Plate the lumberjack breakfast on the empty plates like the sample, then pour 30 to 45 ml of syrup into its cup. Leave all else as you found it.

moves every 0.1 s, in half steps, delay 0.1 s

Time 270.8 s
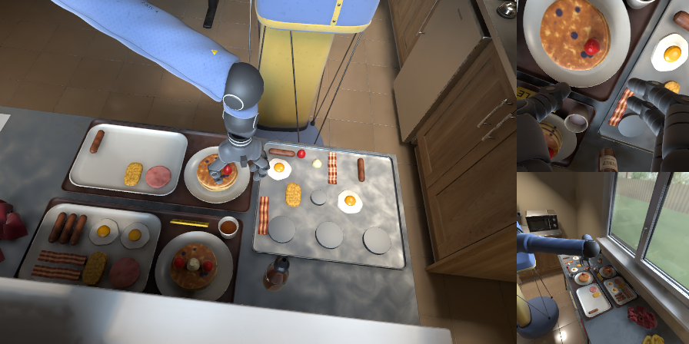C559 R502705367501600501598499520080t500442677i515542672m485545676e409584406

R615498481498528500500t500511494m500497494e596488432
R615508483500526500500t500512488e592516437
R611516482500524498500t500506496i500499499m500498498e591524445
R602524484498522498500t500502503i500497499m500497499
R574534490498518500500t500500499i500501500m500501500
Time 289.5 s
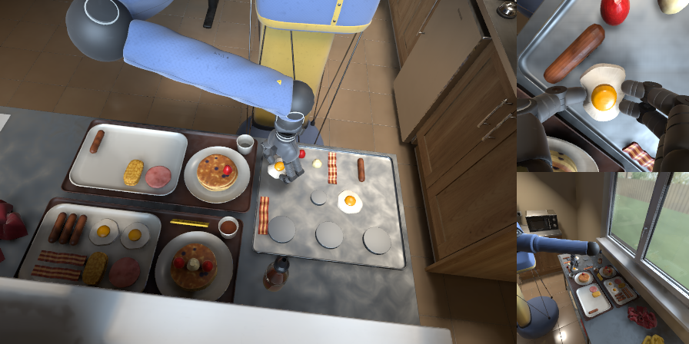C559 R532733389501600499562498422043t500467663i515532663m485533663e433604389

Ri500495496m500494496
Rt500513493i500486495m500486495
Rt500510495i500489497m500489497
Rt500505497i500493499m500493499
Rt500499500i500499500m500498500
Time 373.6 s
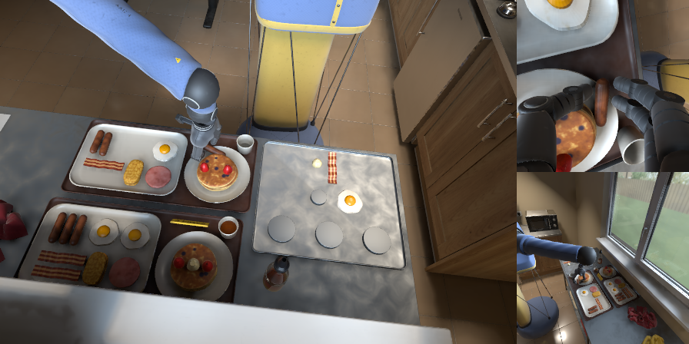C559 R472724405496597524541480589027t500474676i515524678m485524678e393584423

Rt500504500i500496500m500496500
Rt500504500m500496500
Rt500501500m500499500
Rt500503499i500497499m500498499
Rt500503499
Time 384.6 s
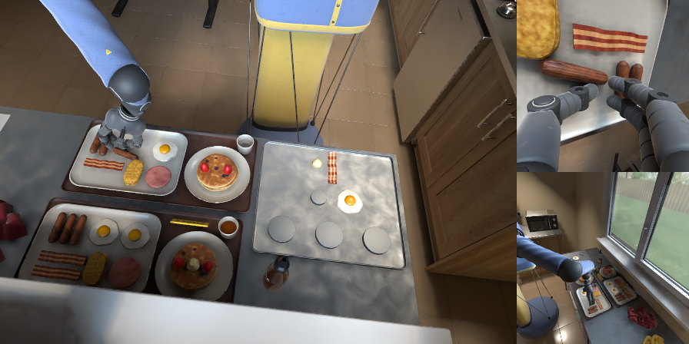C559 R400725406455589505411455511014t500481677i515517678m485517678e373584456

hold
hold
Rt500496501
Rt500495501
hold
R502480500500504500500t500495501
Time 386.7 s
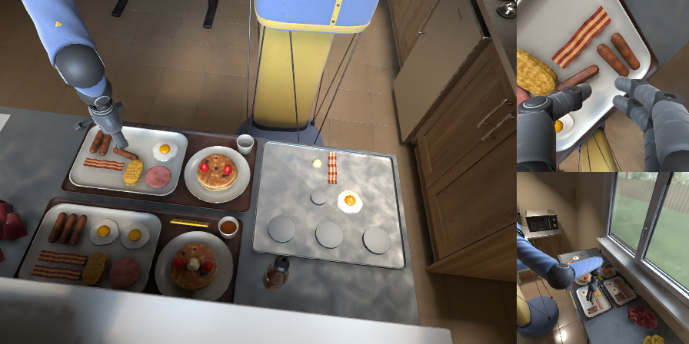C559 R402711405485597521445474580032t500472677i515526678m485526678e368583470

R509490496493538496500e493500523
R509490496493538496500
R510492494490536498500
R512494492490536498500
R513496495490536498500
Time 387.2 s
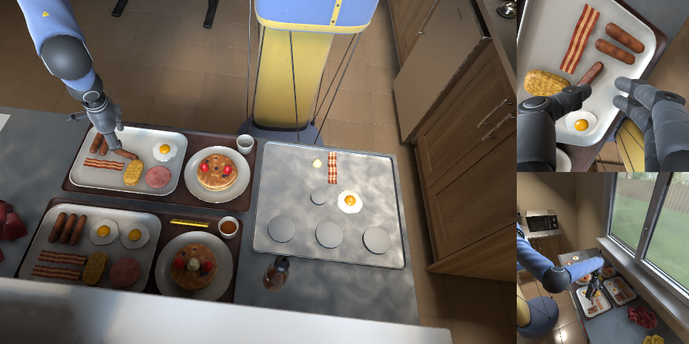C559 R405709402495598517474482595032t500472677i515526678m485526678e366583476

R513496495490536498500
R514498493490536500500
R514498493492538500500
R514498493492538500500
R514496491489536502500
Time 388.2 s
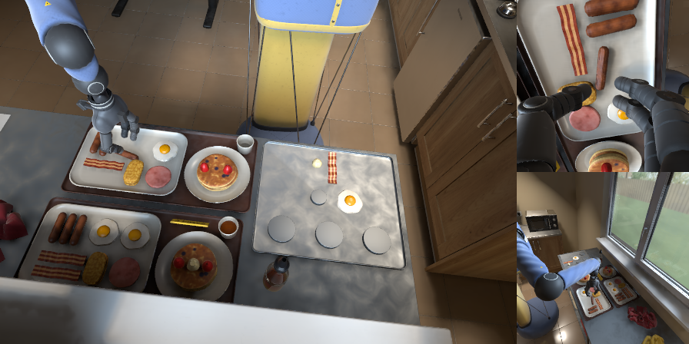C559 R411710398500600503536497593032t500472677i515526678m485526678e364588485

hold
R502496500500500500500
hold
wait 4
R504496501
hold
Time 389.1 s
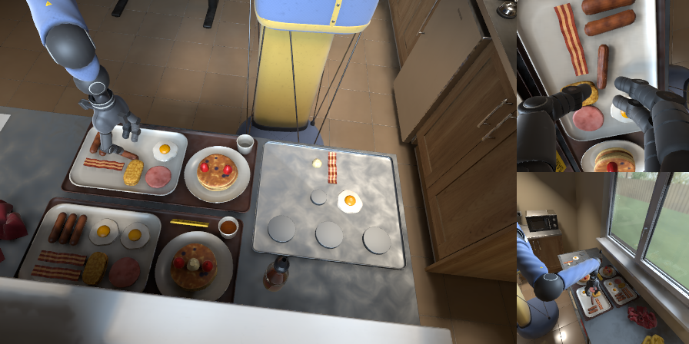C559 R411711397500600502540498592032t500472677i515526678m485526678e364588485

hold
hold
R492514508
R482534514
R480554516
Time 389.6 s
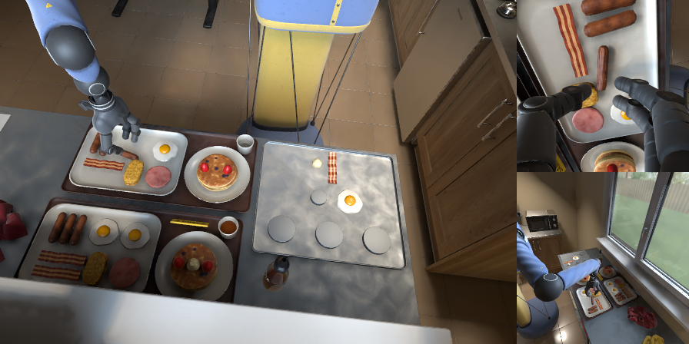C559 R410713398500600502540498592032t500472677i515526678m485526678e364589485

R483560511
R492554506
R499538504
R502518502
hold
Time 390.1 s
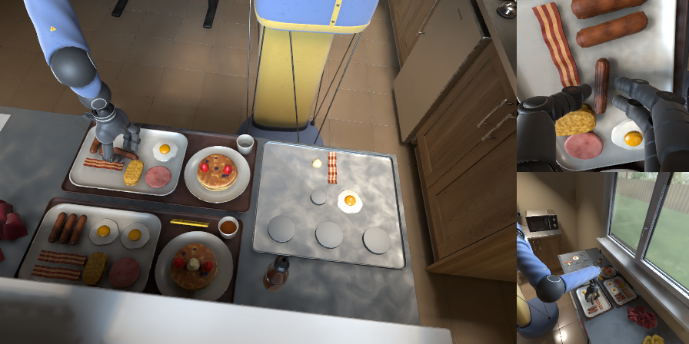C559 R407726399500600502540498592032t500472677i515526678m485526678e364592484

hold
R502498502
R502500502
R502504502
R502506500
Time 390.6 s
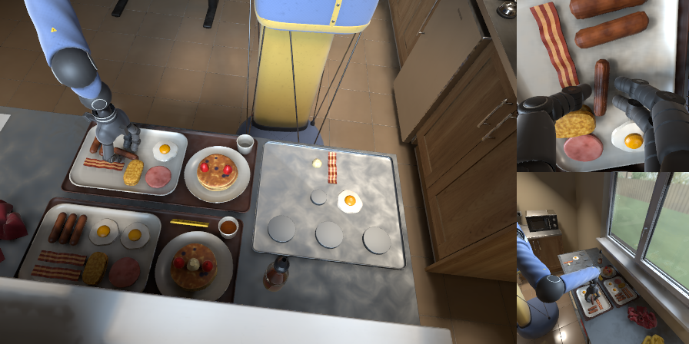C559 R407727400500600502540498592032t500472677i515526678m485526678e364592484

R502506500
R503496503
hold
R502496502
hold
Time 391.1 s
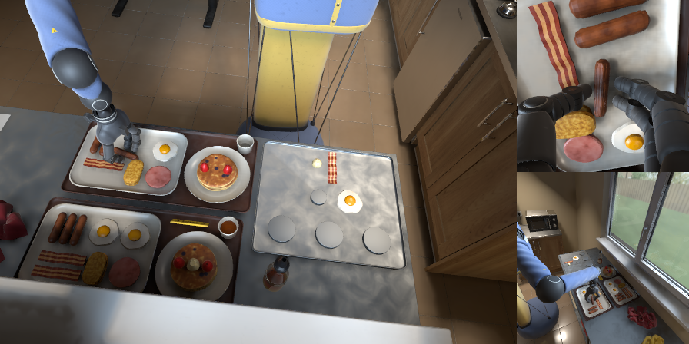C559 R407728399500600501540499592031t500473676i515526678m485526678e364592484

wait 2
R504498501t500505500i500495500m500495500
R504500501
R503500503t500505500i500495500m500495500
Rt500505500i500495500m500495500
Rt500505500i500495500m500495500
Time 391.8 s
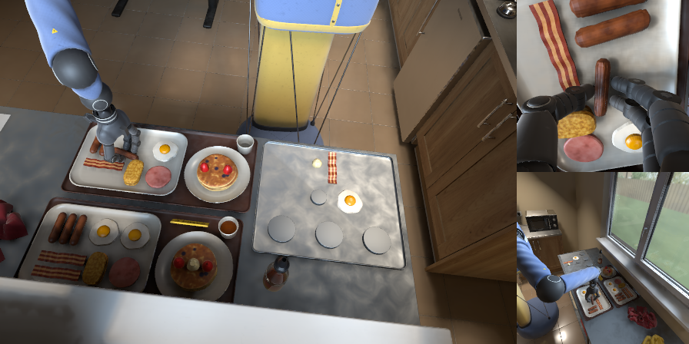C559 R407728399500600501540499592022t500477677i515521678m485521678e364592484

Rt500502499i500498499m500498499
Rt500505499i500496499m500496499
Ri500496499m500496499
Rt500505499
R503498503
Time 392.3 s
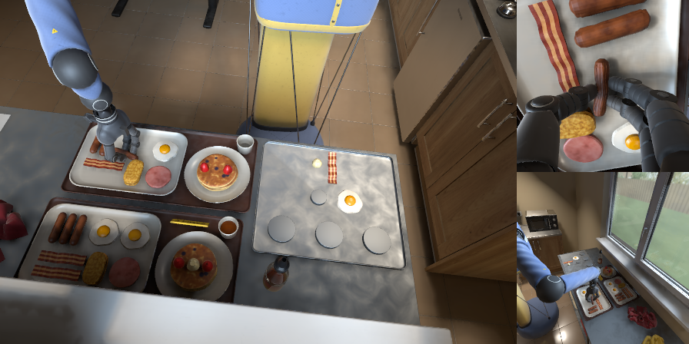C559 R407728399500600501540499592012t500482676i515516678m485516678e364592484

R503486503i500497499m500497499
R502468502t500503499
R502446500e495506521
R502436500m500499500e496504519
R503454503i500498500
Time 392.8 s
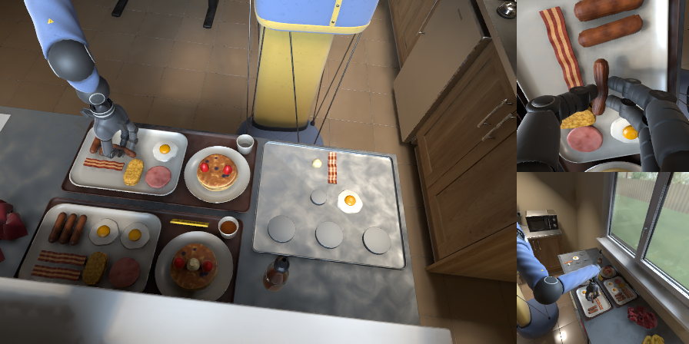C559 R407720399500600501540499592010t500483676i515515677m485515677e364592487

Rt500502500
R502498500i500499500
Rt500501500
hold
Rm500499500
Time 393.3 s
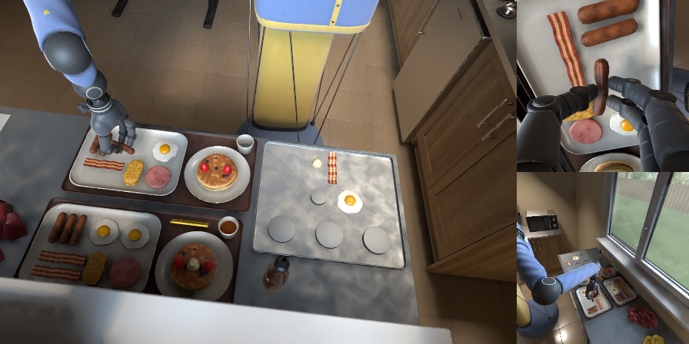C559 R407717399500600502540498592011t500483676i515516678m485515678e363592488

Rt500501500
Ri500499500
Rt500501500
hold
hold
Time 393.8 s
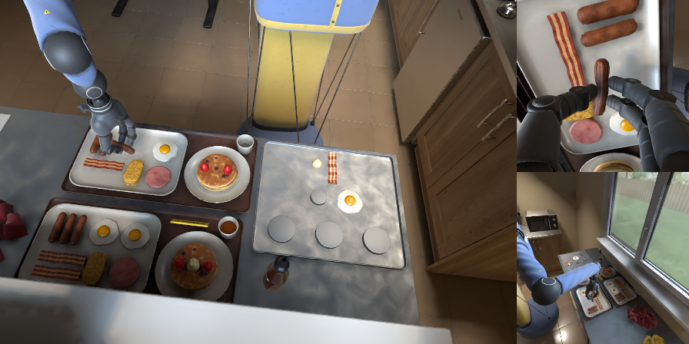C559 R407717400500600502540498592012t500482677i515516678m485516678e363592488

hold
hold
hold
hold
hold
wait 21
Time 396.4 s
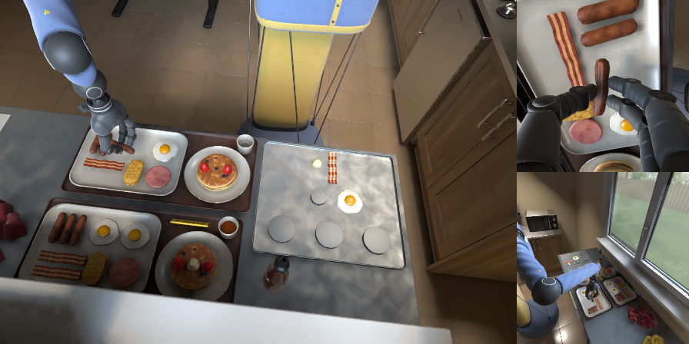C559 R407717400500600502540498592012t500482677i515516678m485516678e363592488

hold
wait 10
R499496506498506502500
R496496509498516502500
R493496511495526503500
R493496511495532503500
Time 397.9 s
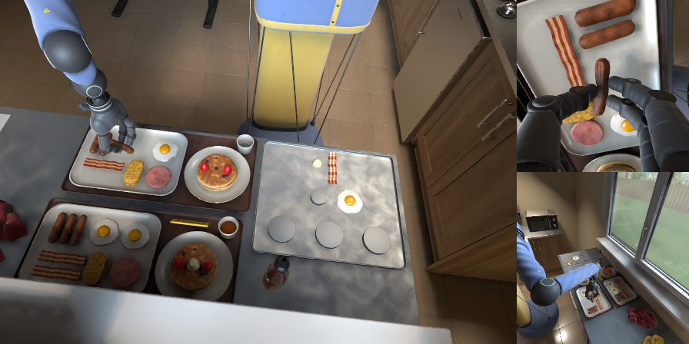C559 R407717400500600501544499590012t500482677i515516678m485516678e363593490

R495496513495536503500
R495496511495536505500
R495496511495536505500
R496496509495536505500
R496498509495536505500
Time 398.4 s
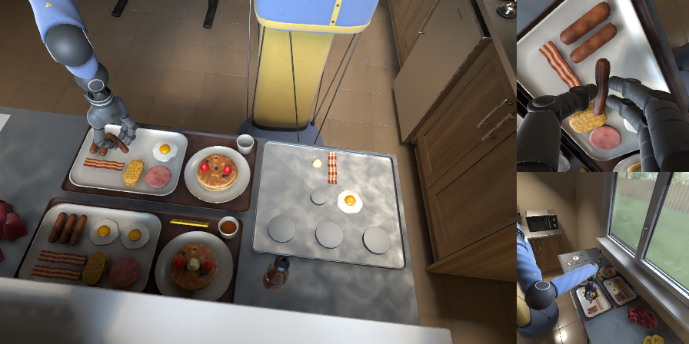C559 R405717403496600497570505571012t500482677i515516678m485516678e362594495

R496498509497536505500
R496496509496536507500
R496496509496536507500
R498498510497536505500
R498498510497536505500
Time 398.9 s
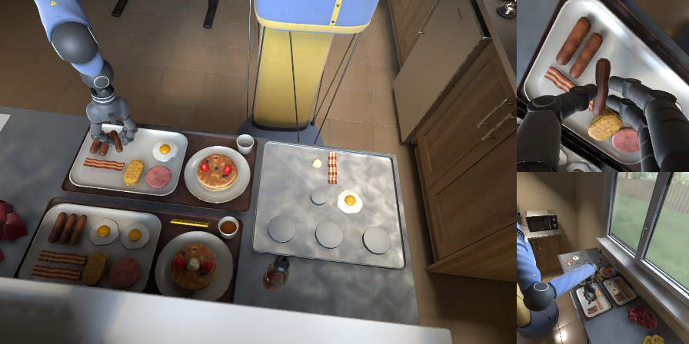C559 R403717405490599495589511544012t500482677i515516678m485516678e362594496

R496498509498536508500
R496500509500536508500
R496502507500536508500e501494478
R496502507499536506500e501492478
R496506509499536506500
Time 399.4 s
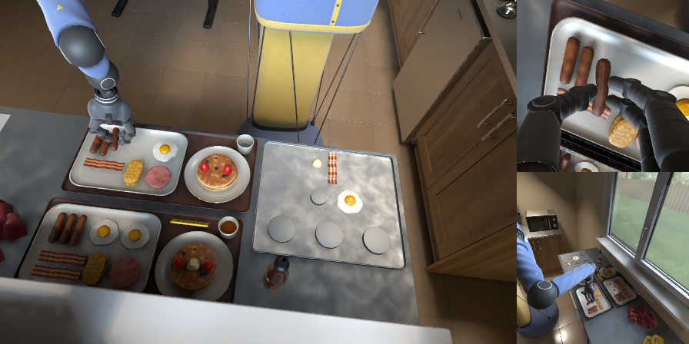C559 R401717407483598498598517513012t500482677i515516678m485516678e363594493

R496510509501532506500
R496520507501522504500
R497530505499512504500
R499532506500504502500
R501524504
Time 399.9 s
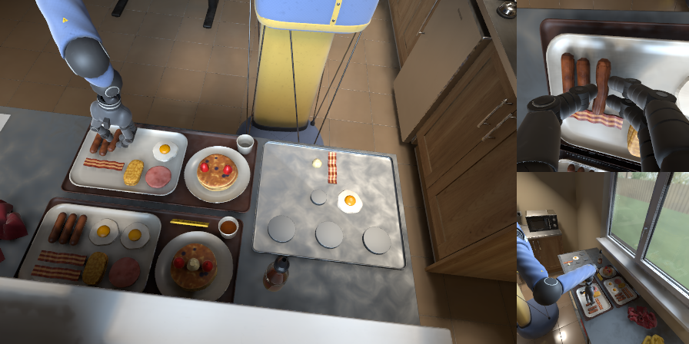C559 R399723408479598503597522489012t500482677i515516678m485516678e363594487

R503512503
Rm500499500
Rt500499499i500501499m500502500
R504494501t500496500i500504500m500505500
Rt500494500i500506500m500507500
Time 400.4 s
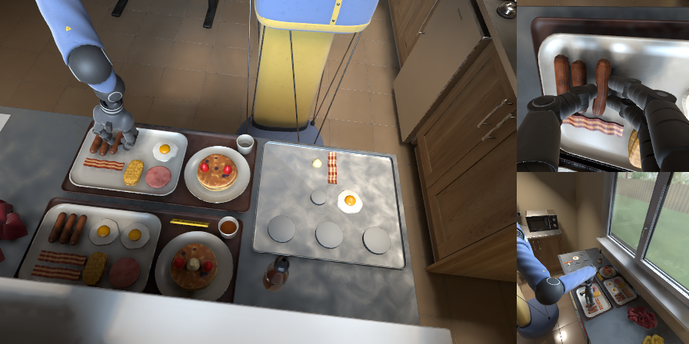C559 R399726409479598503597522489013t500481677i515517678m485516678e364595486

R504496501i500506500
Ri500503500
R503494503
R503488503
R502478500
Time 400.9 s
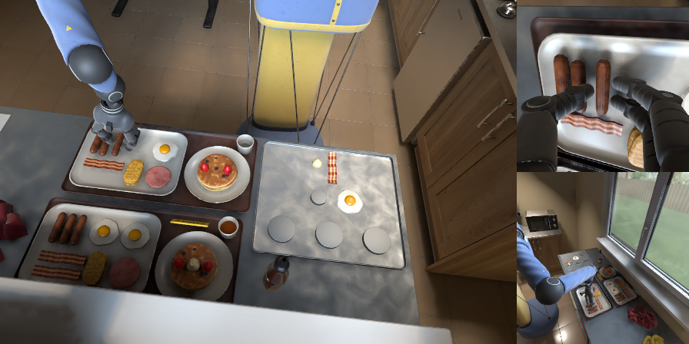C559 R400726409479598503597522489025t500475677i515523678m485523678e364594485

R502462500
R502452500
R502464502
hold
hold
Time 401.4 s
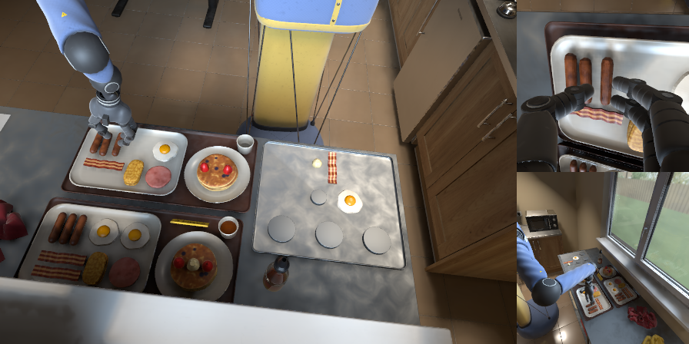C559 R400718409479598503597521489025t500475677i515523678m485523678e363593489

hold
hold
R503496503
hold
R503496503
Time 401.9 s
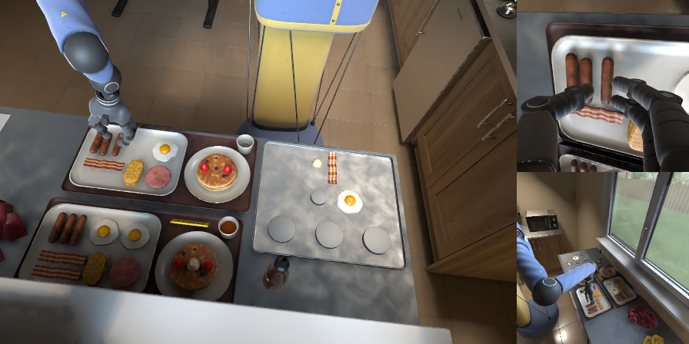C559 R400718408479598503597522489025t500475677i515523678m485523678e363593488

hold
hold
R515472499500496500500t500496500i500504500m500504500
R531448499500490498500t500491500i500510500m500510500
R560440497500484498500
R589450496501480496500
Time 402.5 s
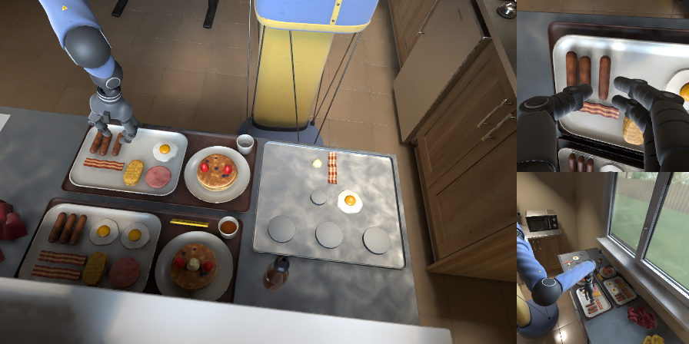C559 R402713408479598502597521492033t500472677i515526678m485527678e363593489

R607466492501476496500
R613480491501476496500
R612490493501476496500
R612494493501474494500
R614496493501472494500
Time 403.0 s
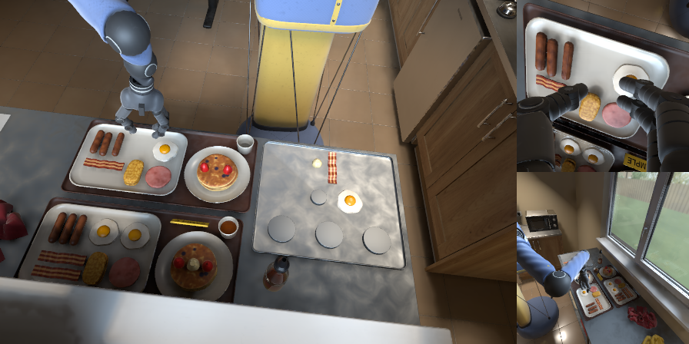C559 R429705406482598498597519512044t500467677i515533678m485533678e367591473

R614498493501472494500
R614498493501472494500e546452398
R613496491501472494500e559426388
R621494491503468495500e563436385
R621494493503468495500e567470394
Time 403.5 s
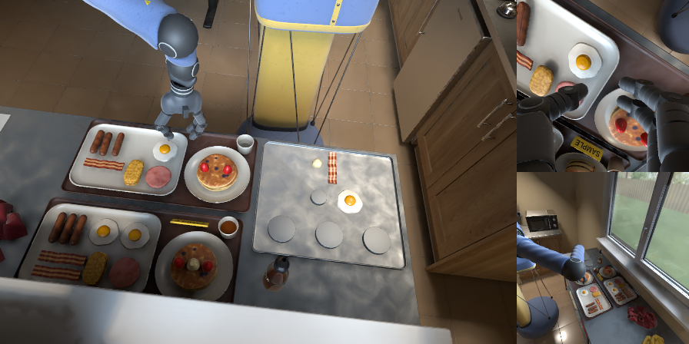C559 R458706404487599495592514536044t500466677i515533678m485533678e378584446

R614498493503470495500e557494411
R610498493503470495500e563500414
R612500493504468493500e570504418
R612498493503468495500e572502420
R615496492503470495500e576498421
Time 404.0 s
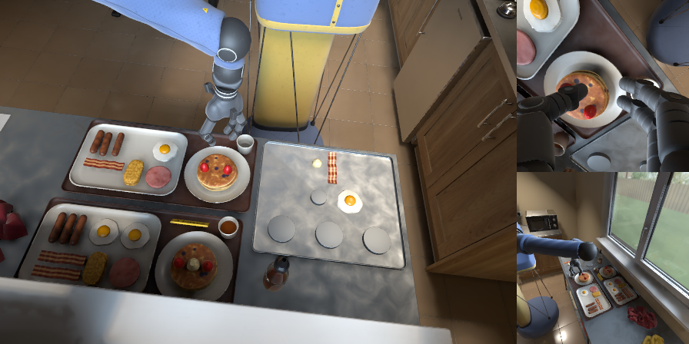C559 R488706401491600495578510562044t500466677i515533678m485533678e398579418

R615498492503470495500e583502425
R615498492503470495500e584506431
R614498493503470495500e585508435
R612498493503472497500e588508438
R613498491503472497500e591510443
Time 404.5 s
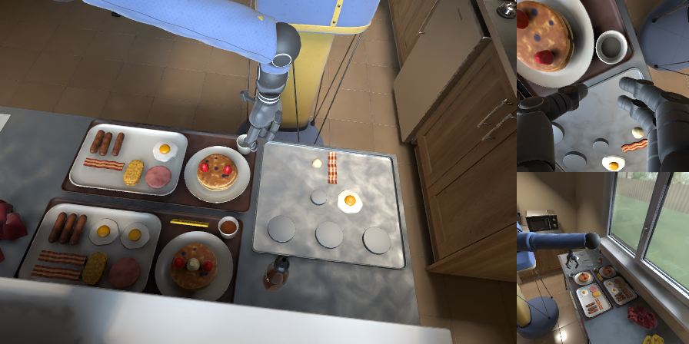C559 R518706399496600496558505581044t500466677i515533678m485533678e423579396

R613498491503474497500e594508448
R613498491503474497500e591506453
R614500493505474497500e596510456
R610506493505476497500e597514463
R610510493502478498500
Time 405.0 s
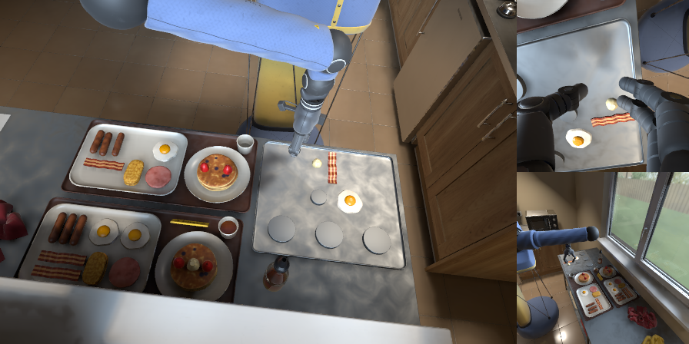C559 R547706396499600500537501593044t500466677i515533678m485533678e451580381

R602516493500480498500
R577524495500484498500
R548528497500490498500
R522520501500494498500
hold
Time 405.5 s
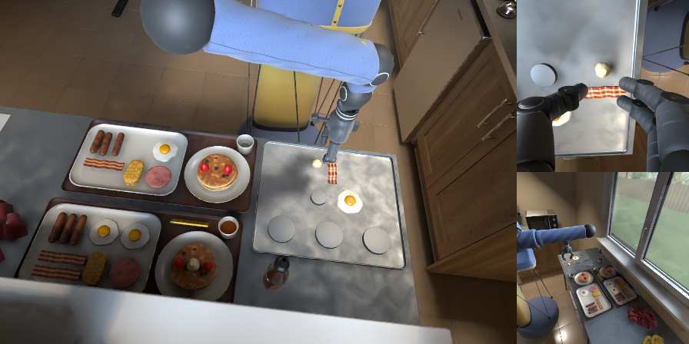C559 R570711394499600502521499598044t500466677i515533678m485533678e473585374

hold
hold
hold
hold
hold
R500500500
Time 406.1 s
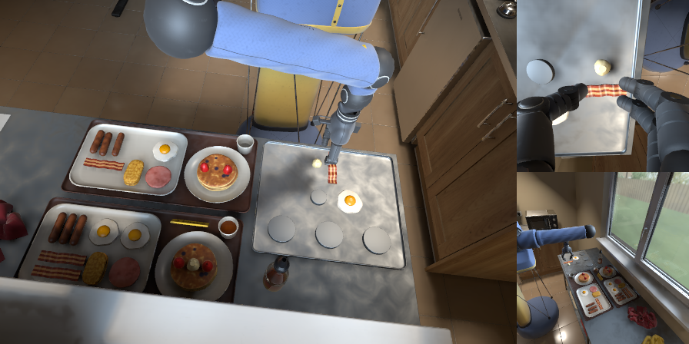C559 R571712394500600502520498598044t500466677i515533678m485533678e474586374

hold
hold
hold
R488520506
R478542507e479526503
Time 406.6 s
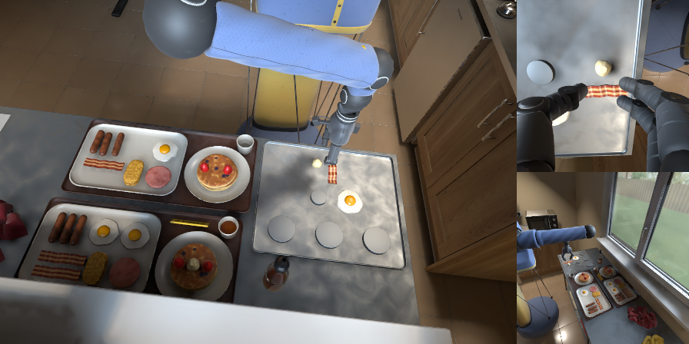C559 R570713394500600502520498598044t500466677i515533678m485533678e474586374

R476558507
R485558505t500505500i500495500m500496500
R493552505t500513500i500488500m500488500
R499534504t500513500i500488500m500488500
R502516502t500506500i500488500m500488500
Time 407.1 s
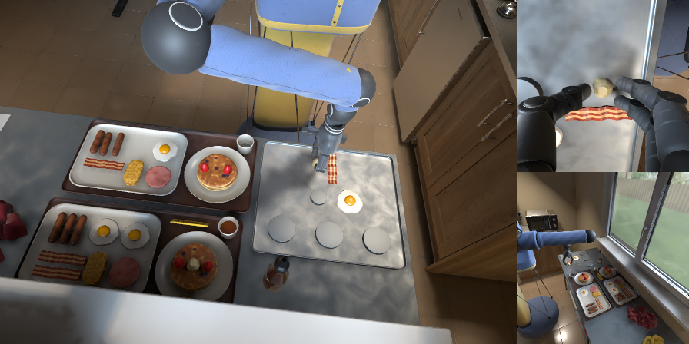C559 R566727395500600502520498598029t500475677i515526678m485526678e471596374

Rt500505500i500494500m500494500
Rt500503499i500499499m500499499
Rt500507498i500497498m500497498
R502500502i500496499m500497499
hold
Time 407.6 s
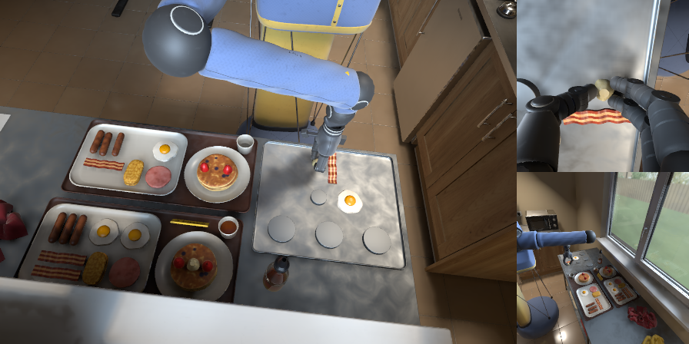C559 R566729395500600502520498598015t500482676i515519678m485518677e471598374

hold
R502496502
R502484502
R502468500
R502448500
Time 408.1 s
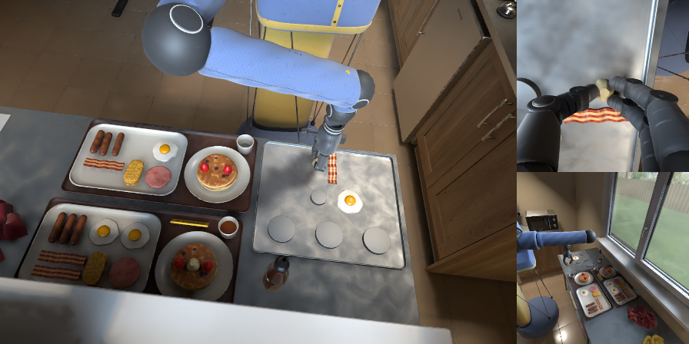C559 R566727395500600502520498598013t500483676i515518678m485518678e471597374

R503438503
R504456501e496466501
R502484502
hold
hold
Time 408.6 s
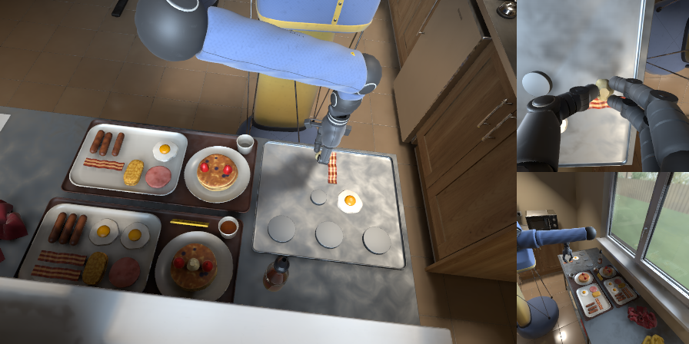C559 R566717395500600502520498598013t500483676i515518678m485518678e470589374

hold
R494466501
R480438497
R452426493
R428438492
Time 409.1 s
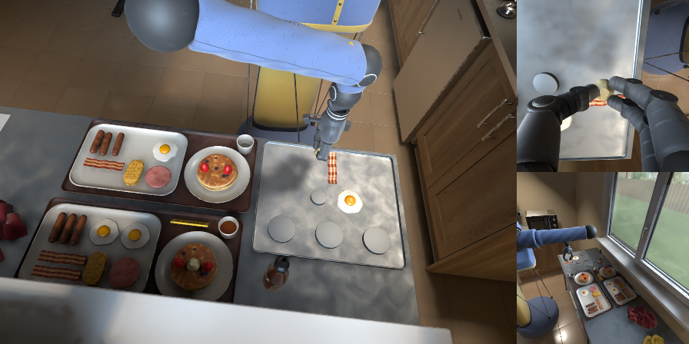C559 R563710394500600501520499598013t500483676i515518678m485518678e467584375

R409452487e396460540
R401470485e393470545
R399484485t500503499e394482550
R397490484e391494555
R399494485e392498559
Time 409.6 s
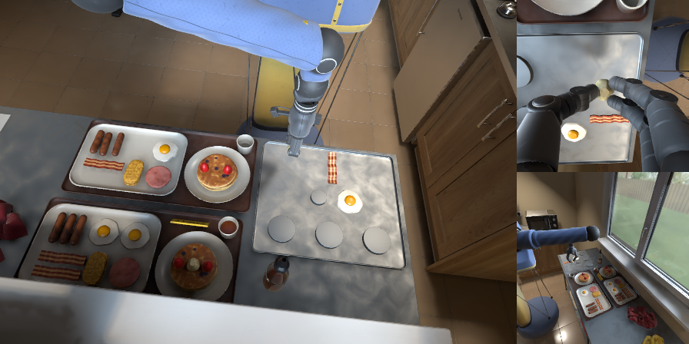C559 R537701391500600501520498598012t500483676i515518678m485518678e441575386

R396496486e399498563
R396498486e400498567
R397498484e406500571
R397500484e409502574
R396502486e415504575
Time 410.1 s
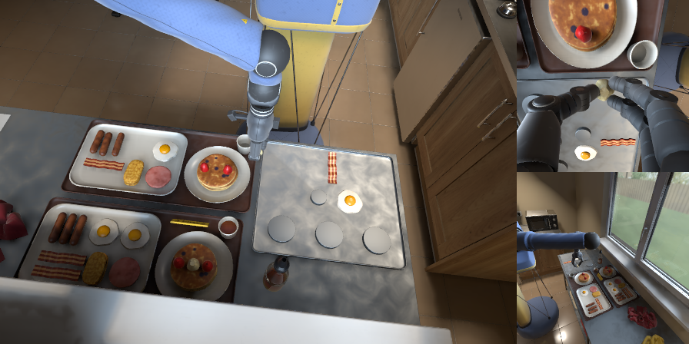C559 R509701386501600502520498598012t500483676i515518678m485518678e414574403

R399504485e421508574
R403510486e431512570
R421518488e448516556
R442528493e464520539
R472536498e484524515
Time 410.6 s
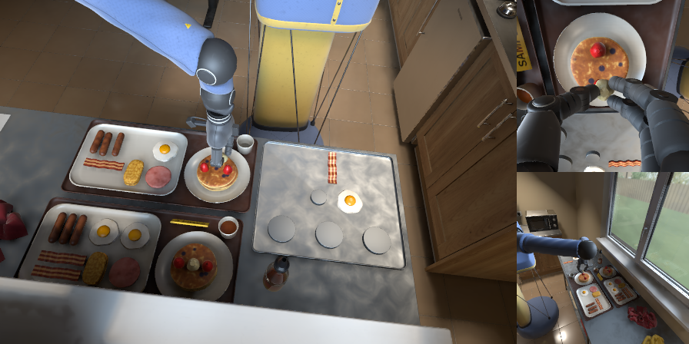C559 R485704382501600502520498598012t500483676i515517678m485518678e395576421

R494538501e498526500
R504542501e501526494
R503540503e501528496
R502528502e501518496
R499522504
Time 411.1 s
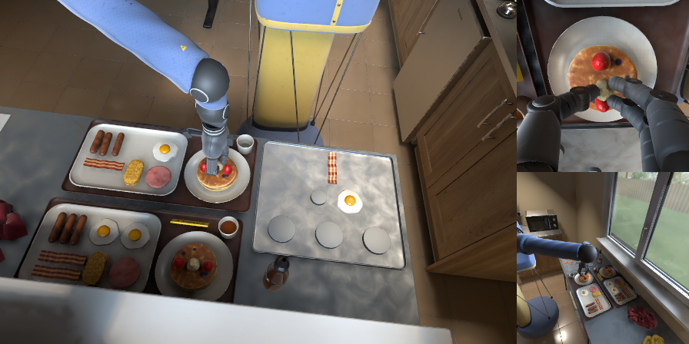C559 R482715382500600502520498598012t500483676i515517678m485518678e395582421

R502510502
hold
R502498500t500499500i500501500m500502500
R502500500t500491500i500508500m500508500
Rt500486501i500512500m500512500
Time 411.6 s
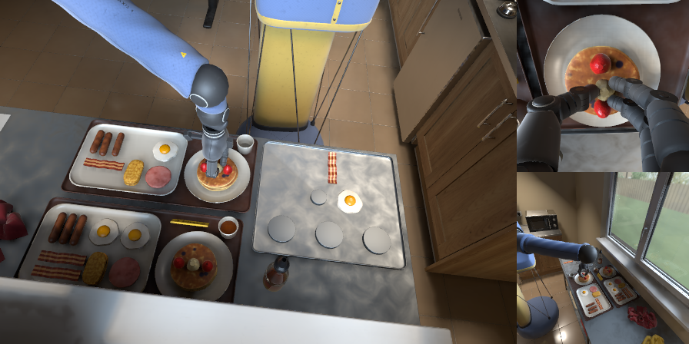C559 R482718382500600502520498598015t500482676i515519678m485519678e395584420

Rt500487500i500511499m500511500
Rt500492500i500508500m500507500
Rt500497500i500503500m500503500
hold
R502490502
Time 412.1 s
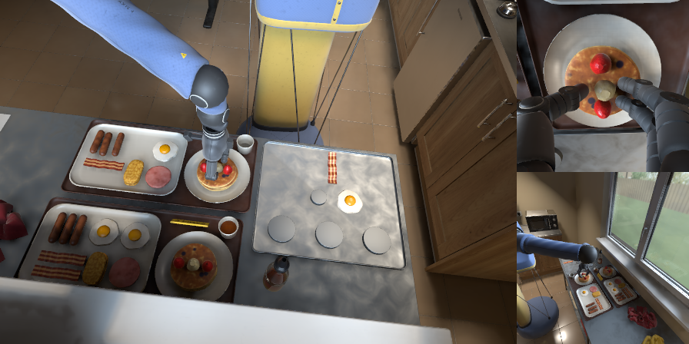C559 R482718382500600502520498598041t500468676i515531678m485531678e395584420

R502474502
R502458502
R503452503
R504458501
R504476501
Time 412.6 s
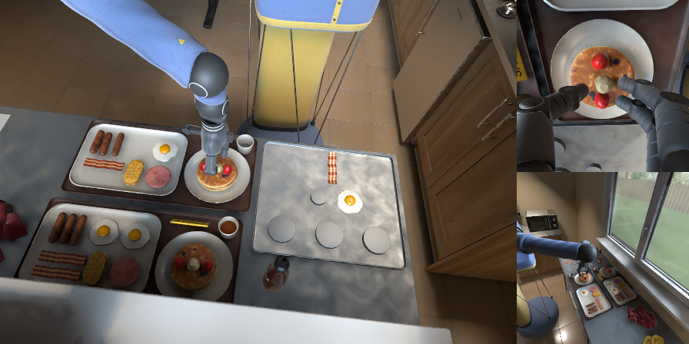C559 R482710382500600501520499598041t500468677i515531678m485531678e394581422

hold
hold
hold
Rt500494502i500506502m500506502
Rt500479505i500523505m500523505
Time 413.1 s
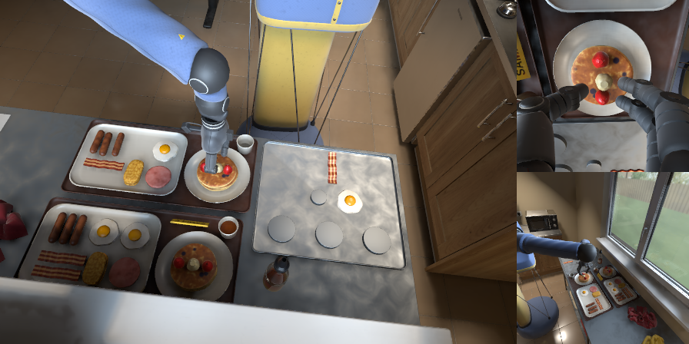C559 R482708382500600502520498598041t500467677i515531678m485531678e394579422

Rt500457504i500538504m500538504
Rt500451498i500549498m500549498
Rt500465496i500534496m500534496
Rt500481495i500522495m500522495
hold
